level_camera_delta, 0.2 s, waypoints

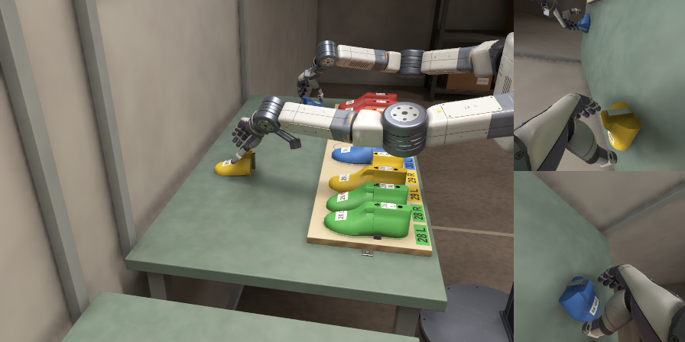R 201 538 1708, 24 94 25, -71 -1 70, 81, tips 15 -1 124, 22 95 126, 4 95 126, -12 96 122, -27 93 108. L -64 540 1191, -63 77 12, -19 0 -98, 82, tips 16 2 124, 21 -95 126, 4 -96 125, -12 -96 122, -28 -96 106. Base. Camera 585, -1 45 89, 100 2 0

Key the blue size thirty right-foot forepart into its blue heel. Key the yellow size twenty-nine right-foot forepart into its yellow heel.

R500544499500500501501t500499500i500501500m500501500r500501500l499504498 L499543501500501500501t500500500i500500500m500500500r500500500l500500500 B500500500
